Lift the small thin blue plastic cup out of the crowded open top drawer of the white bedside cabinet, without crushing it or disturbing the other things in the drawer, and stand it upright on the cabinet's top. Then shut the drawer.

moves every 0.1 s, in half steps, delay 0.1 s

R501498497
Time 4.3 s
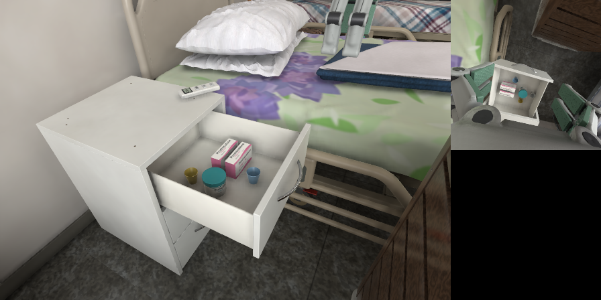C538 R544531358500600500450500413112

R498502501
R495510504500498500493
R486524509500496500500
R476540516500494500485
R468558525500492500500
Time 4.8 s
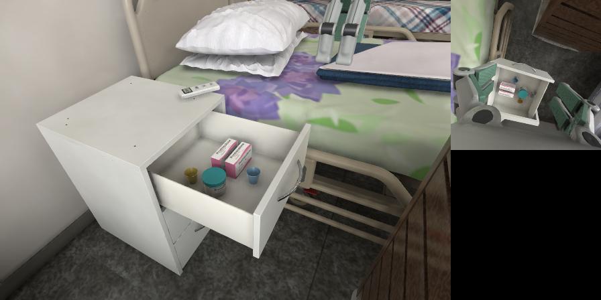C538 R542534359500600500451500413106

R461572529501488502492
R456580533503488501500
R455584536502488499492
R455584536500488500500
R455584536501488502492
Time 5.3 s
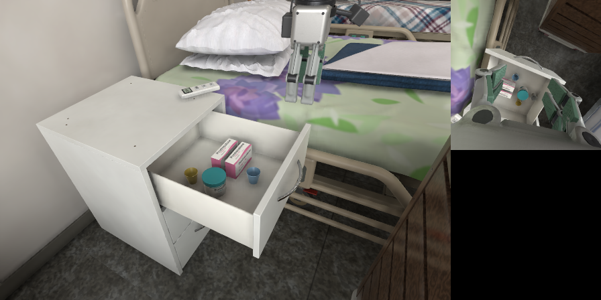C538 R531556368501600499461500408080

R455582536503488501500
R454582534503488501492
R454584534501488502500
R455584536501486502492
R455584536501486502500
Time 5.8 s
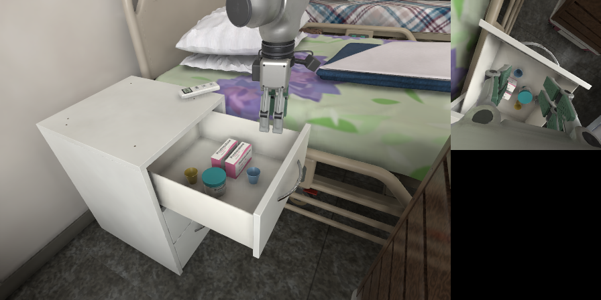C538 R518580378500600499472499404060

R456582533503488501500
R466578526503488501500
R476568518503490501500
R487552511501494502500
R495532504501496502500
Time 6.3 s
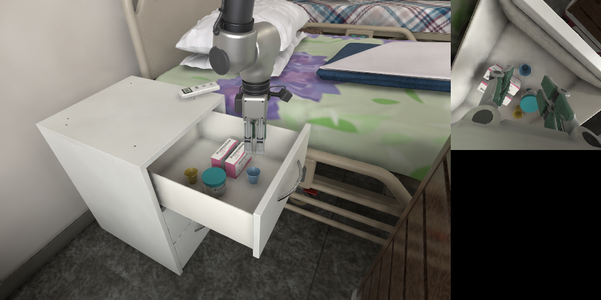C538 R510600385500600500481500402055

R500514500
hold
hold
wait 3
R501494497
R501492497
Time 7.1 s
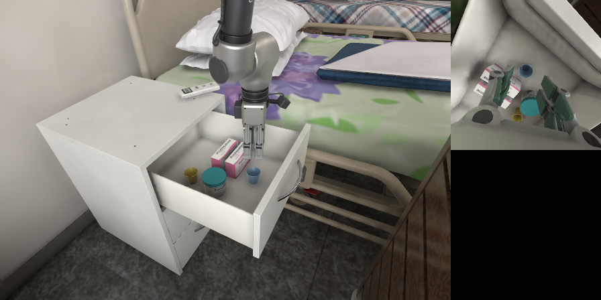C538 R509604385500600500483500401055

hold
hold
hold
R499506498
R499516498
R499534498
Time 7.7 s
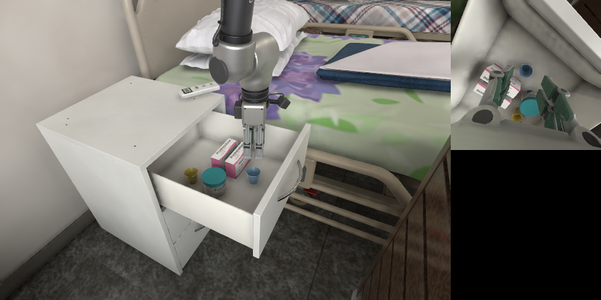C538 R509605385500600500483500401055

R497548499
R497556499
R499556498
R499552498
R499544498
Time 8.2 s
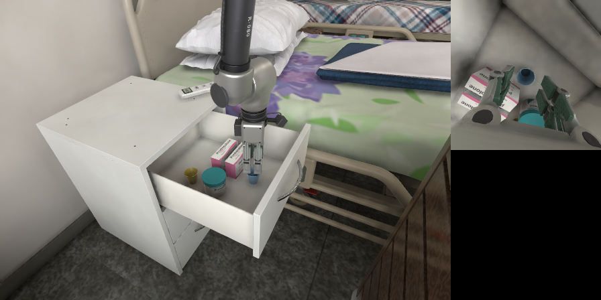C538 R508619385500600500483500401055

R500534500
R502528499
R501522497
R499516498
hold
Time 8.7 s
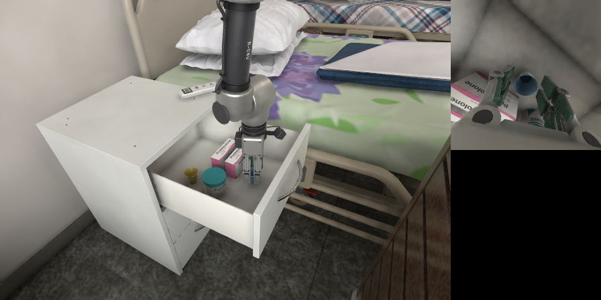C538 R508628385500600500483500401055

hold
R502496499500500500478
hold
hold
hold
hold
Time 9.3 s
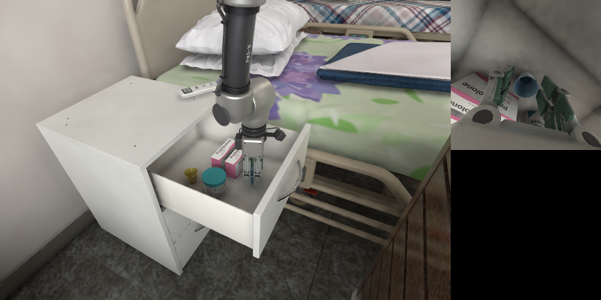C538 R508629385500600500483500401053

hold
hold
hold
R499486498
R499472498
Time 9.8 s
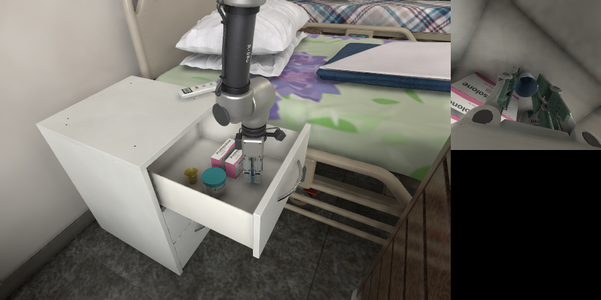C538 R508629385500600500483500401036

R498452501
R496438501
R491428505
R483424507
R471420516
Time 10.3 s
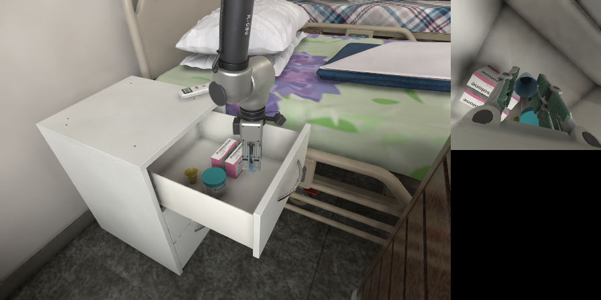C538 R507617386500600500483500401036

R461416521
R448414529
R440414534
R433416539
R431418539
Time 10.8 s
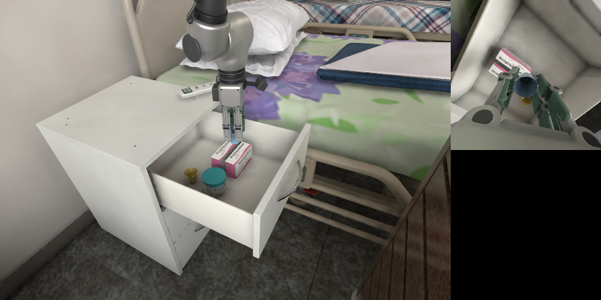C538 R494593393500600500483500401036

R429424540
R424432544
R417448548
R413464549
R413484549
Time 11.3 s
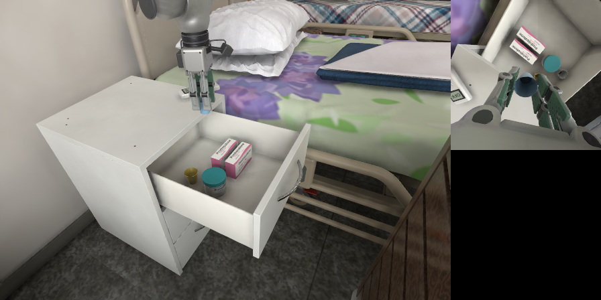C538 R476577404500600499483499401036

R419500547
R438516535503500501500
R461526521
R480532511
R495534504
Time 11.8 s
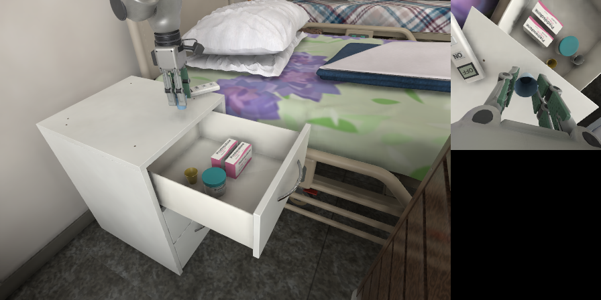C538 R457580415500600500483500401036

R500526500
R501514497
R501504497
hold
hold
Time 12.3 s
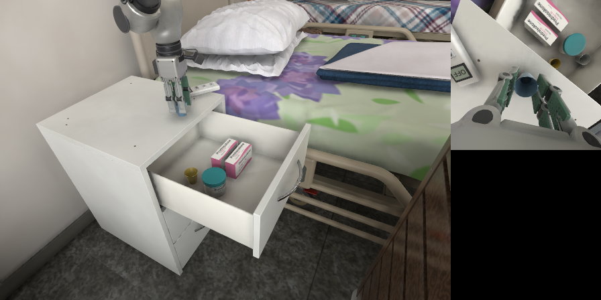C538 R456585415500600500483500401036

R501498497500500500524
hold
hold
hold
hold
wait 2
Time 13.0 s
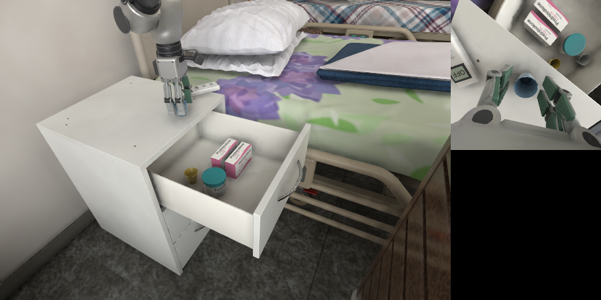C538 R456585415500600500483500401060

hold
R505486496
R514476491
R524460484
R535452478
R540458474502506499500
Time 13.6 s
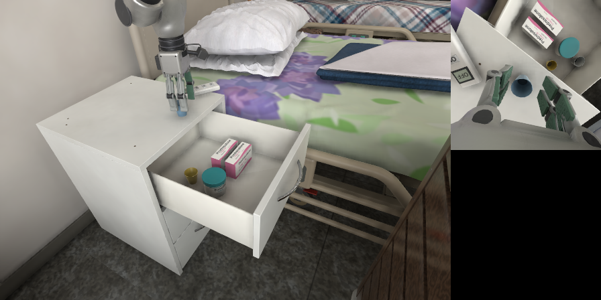C538 R459581413500600500483500401060

R541472472503514501500
R540488468505520503500
R542498468506522504500
R544504467506524504500
R546502466506524504490
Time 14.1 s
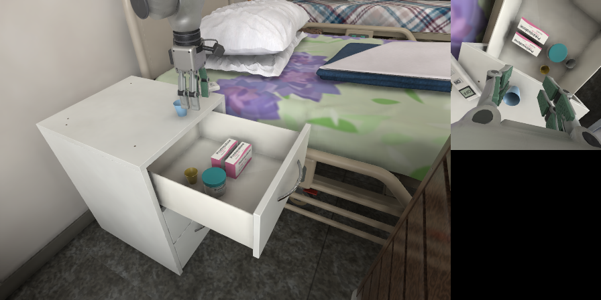C538 R471576405497600504468503405060

R545502464504524507500
R543504465505524509488
R544504467505526509500
R544504467503526510486
R544504467503524510500
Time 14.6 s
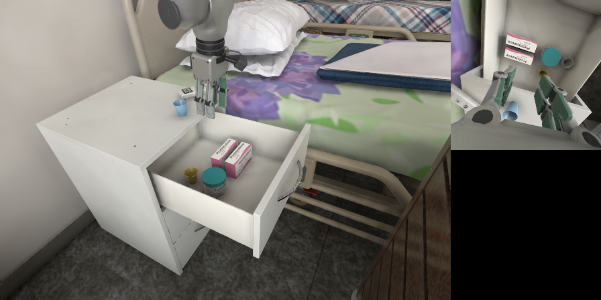C538 R483578397491599510447504415045

R544504467504524511500
R544504467502524512500
R544504467502526512495
R544504467500526513500
R543504465500526513500
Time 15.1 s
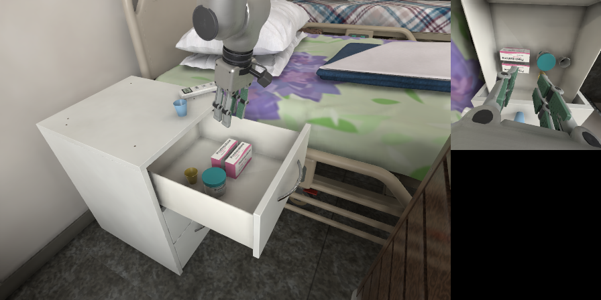C538 R494580389483598515429498430040

R544504467498526513500
R544504467499526515495
R543504465499526515500
R543504465496526514500
R544506467494526514500
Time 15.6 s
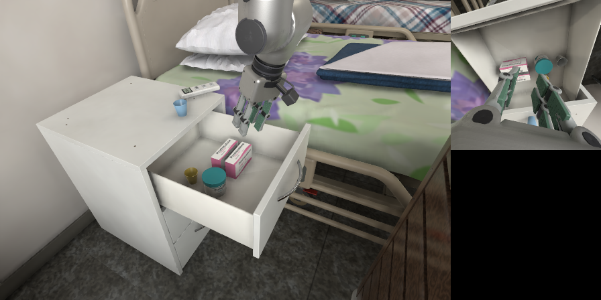C538 R506582380475595518415487449035

R544506467495528516495
R543506465495528516500
R542504468493528517500
R543506469491528518500
R541508470490530516495
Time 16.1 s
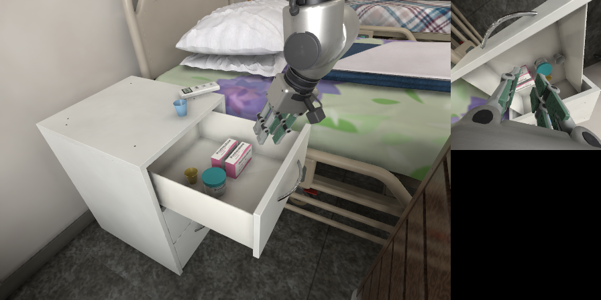C538 R516584373467592520408473471030

R539508471490530516500
R537508471493528517500
R536510474492526515500
R534512476492526513500
R535514478491524511500
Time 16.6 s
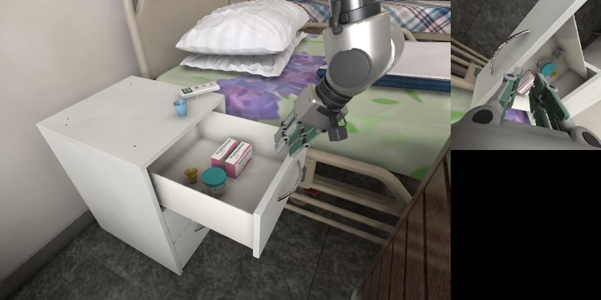C538 R527587365459588523410457501025

R533514479491524511500
R531514479489524512500
R529516480490524514500
R528518483492524513500
R524518484492524513500
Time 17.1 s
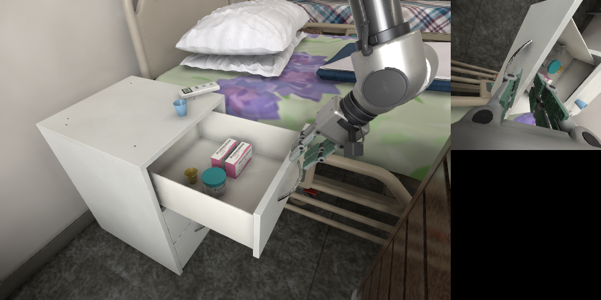C538 R535592360455586525417450523025

R521520487492524513500
R518524490493522511500
R512536492496512506500
R506546494499504503500
R503540497
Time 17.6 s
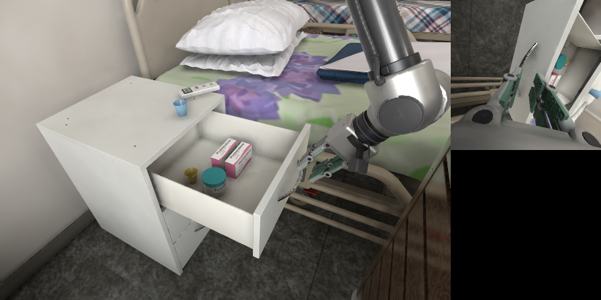C538 R540599357452583528428444541025

R499526498
R499512498
hold
hold
hold
R498504501
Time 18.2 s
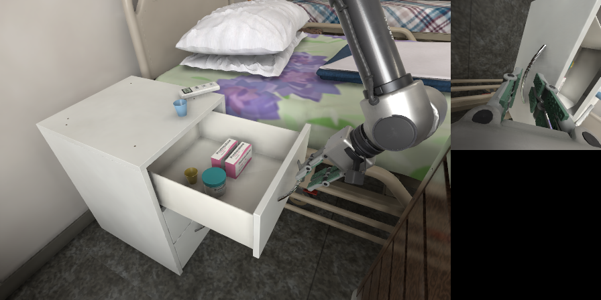C538 R540606357451583528428444541025

R496514506
R490524509
R487532511500500500483
R484530509
R484524509
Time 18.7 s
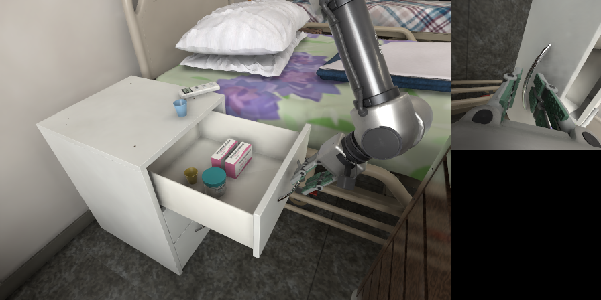C538 R538612360451583528428444541025

R482514510
R482508510
R473506515
R469506516499500498497
R459506524
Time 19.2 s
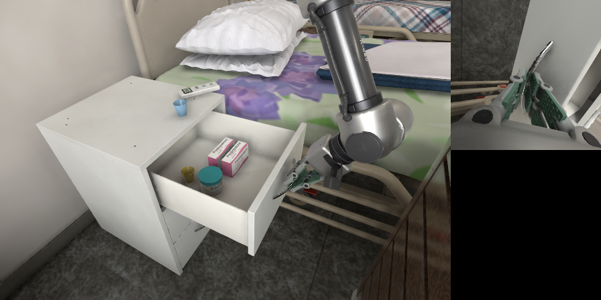C538 R532614363451583528428444541011

R447506530
R429506542
R419506547
R412506552
R410504554
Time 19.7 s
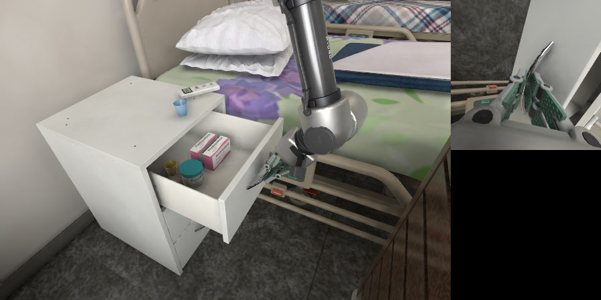C538 R518615371452583528428444541011

R410504554
R412504554
R412502554
R414502553
R418502552
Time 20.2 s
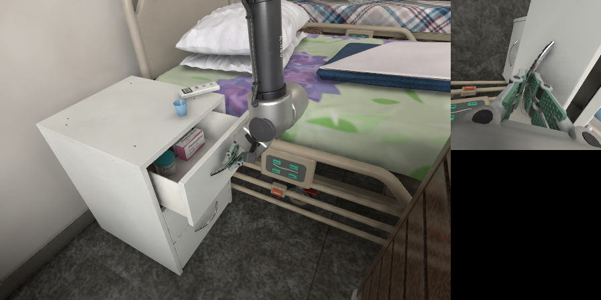C538 R494615384452583528428445541011

R425500547
R440500541
R455500531
R475500521
R488500514
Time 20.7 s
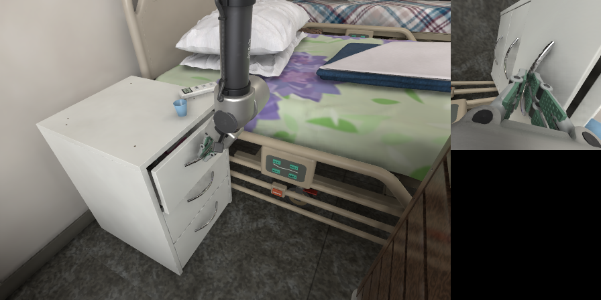C538 R475615395452583527427445541010

R495500510
R496500508
R498500507
R498500507
R500500506
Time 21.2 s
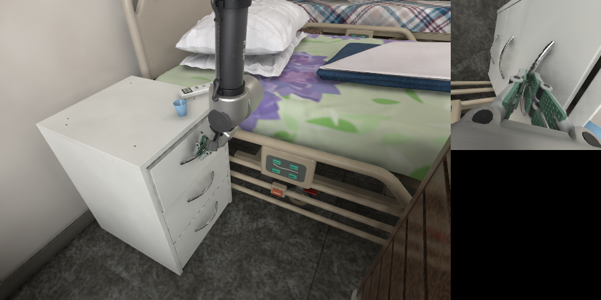C538 R471615397451583527428444541010

R500500506
R502500506
R502500506
R502500506
R502500506
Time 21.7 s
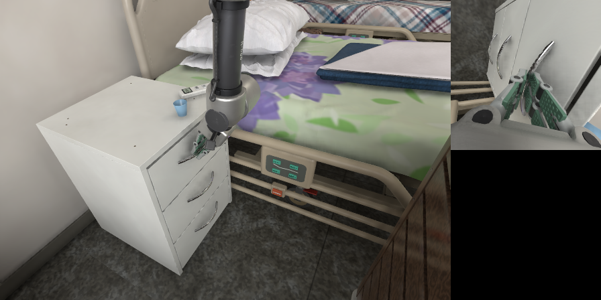C538 R470615398451583528428444541010

R502500506
hold
hold
R500496500500500500500
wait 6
R499496498
R499496498500500500513
hold
hold
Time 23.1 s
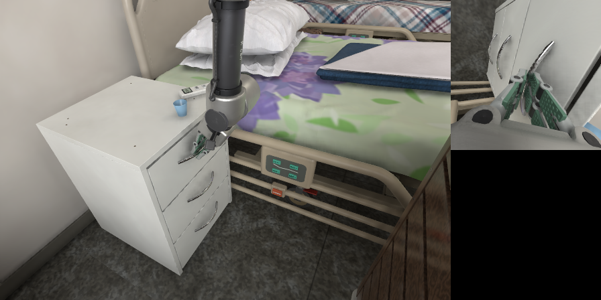C538 R470615398451583527428444541010

hold
hold
hold
R500494500
R503490501
R509482501500500500506
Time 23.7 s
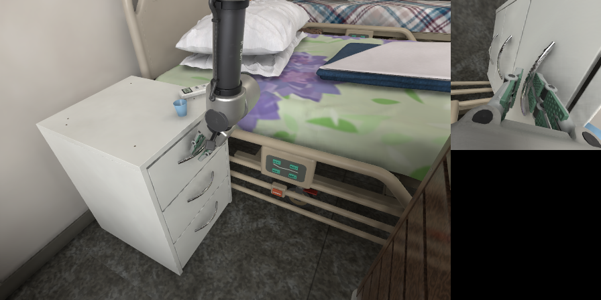C538 R470615397452583527428444541023

R520468496
R531458484500502500540
R546452473500502500540
R555454468500500500540
R555462468500500500540
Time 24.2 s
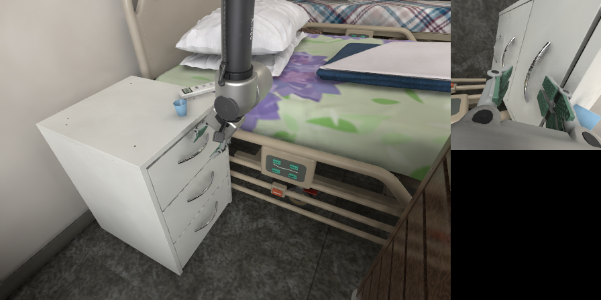C538 R478606394452583528428444542064

R546474473500500500540
R531482479500500500540
R519488488500500500539
R510492493
hold
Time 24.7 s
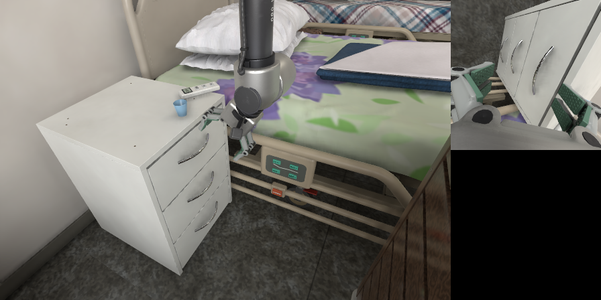C538 R487601389452583528428444542112

hold
R500498500
hold
hold
hold
hold
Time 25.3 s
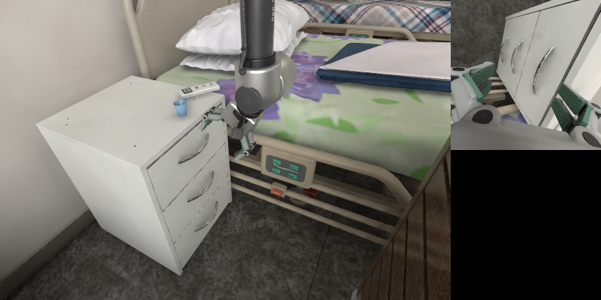C538 R487601389452583528428444542112

hold
hold
hold
hold
hold
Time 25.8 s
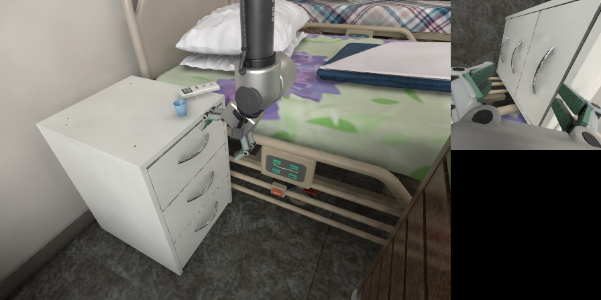C538 R487601389452583528428444542112

done
